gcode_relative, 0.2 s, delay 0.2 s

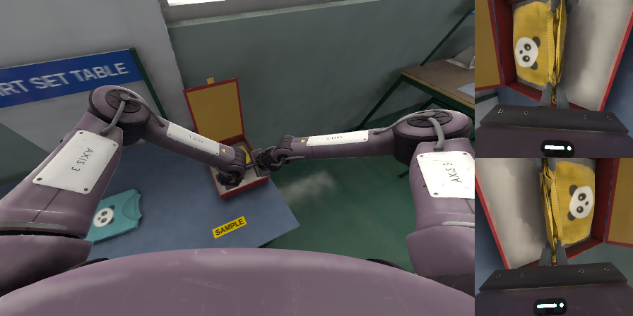R 543 -68 59, 46 26 -85, 78 33 53, 7. L 490 56 59, 51 16 -85, -78 -33 -53, 8. Base. Head 0 54. Camera 130 -1 696, 58 0 -82, 0 -100 0

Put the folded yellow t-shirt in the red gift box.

T1 G91 G1 X-2.0 Y-1.3 Z-4.9 A0.0 B0.0 C0.0 S6.8
T2 G91 G1 X-2.0 Y-0.6 Z-4.8 A0.0 B0.0 C0.0 S4.8
